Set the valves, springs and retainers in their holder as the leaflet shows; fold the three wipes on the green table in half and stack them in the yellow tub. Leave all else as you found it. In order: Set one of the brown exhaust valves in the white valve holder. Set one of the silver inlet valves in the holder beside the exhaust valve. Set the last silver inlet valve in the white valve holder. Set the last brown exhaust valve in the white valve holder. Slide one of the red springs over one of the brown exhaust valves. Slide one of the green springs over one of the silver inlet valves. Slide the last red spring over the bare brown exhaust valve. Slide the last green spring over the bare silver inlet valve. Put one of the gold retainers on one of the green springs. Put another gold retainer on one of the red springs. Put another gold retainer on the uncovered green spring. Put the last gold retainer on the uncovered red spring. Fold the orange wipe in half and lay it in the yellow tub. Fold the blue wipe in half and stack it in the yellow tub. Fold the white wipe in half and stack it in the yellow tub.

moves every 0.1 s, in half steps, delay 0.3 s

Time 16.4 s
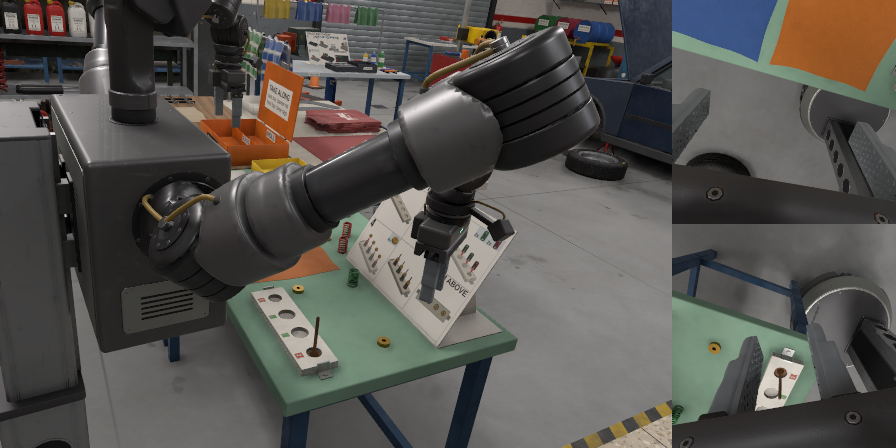C525 R545611429500600500453500412036e541526369 L433593585500600500553500415110e375515564

R500458498e500456502 L500458500e500456500
R500456500e500456502 L500456500e500456500
R500454500e500456502 L500454500e500456500
R500456500e500458502 L500456500e500456500
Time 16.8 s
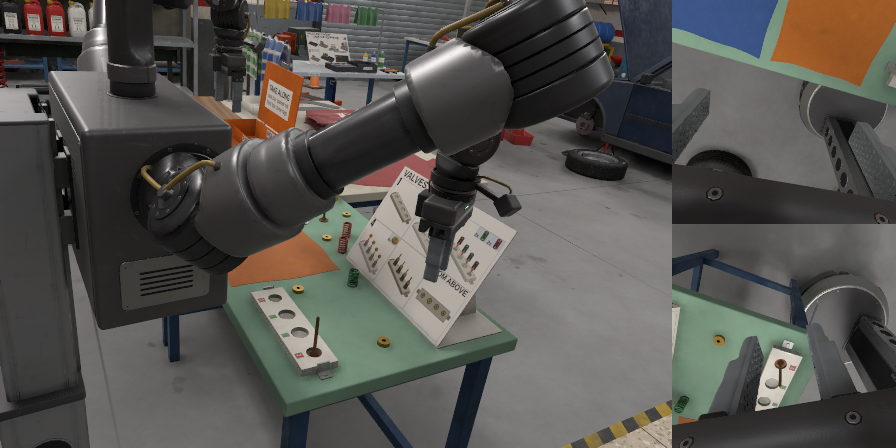C525 R545602429500600500453500412036e541516369 L433584586500600500553500415110e375506564

R500458500e500458502 L500458500e500458500
R500458500e500458502 L500458500e500458500
R500458500e500458502 L500458500e500458500
R500458500e500458502 L500458500e500458500
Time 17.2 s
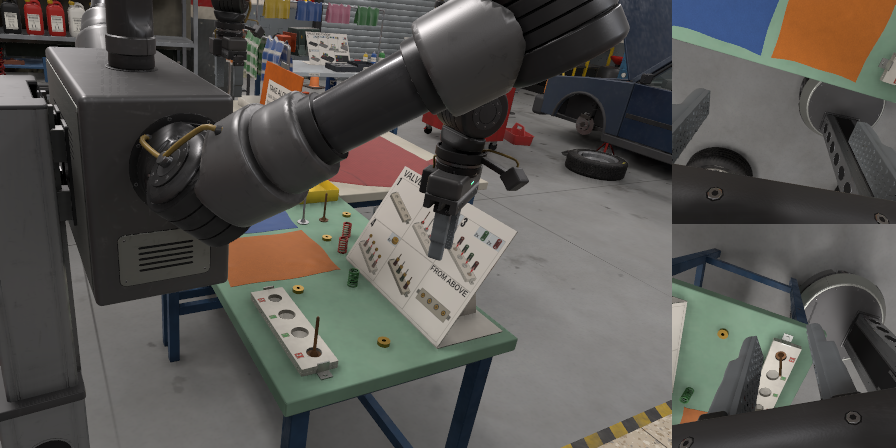C525 R545593429500600500453500412036e541507369 L434574586500600500553500415110e375497564

R500460498e502458502 L500460498e500460502
R500468498e505462503 L500468498e499464506
R500480500e505474503 L500480500e499474506
R500490500 L500490502
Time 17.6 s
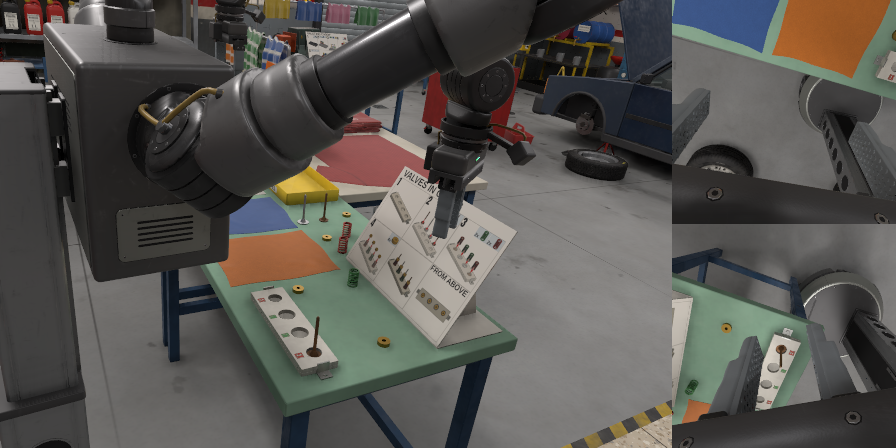C525 R545584429500600500453500412036e541498369 L434566586500600500553500415110e375488564

L500498500
hold
hold
hold
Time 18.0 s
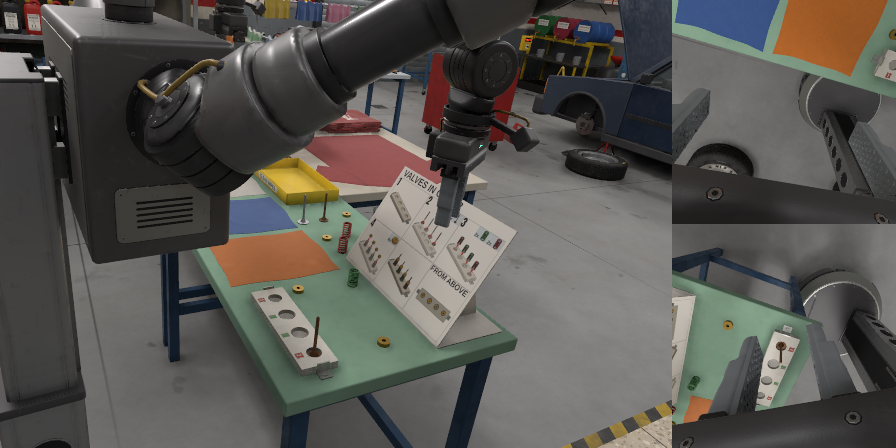C525 R545581429500600500453500412036e542493369 L434562586500600500553500415110e375482565

B500500498
B500500493
B500500485
B500500478
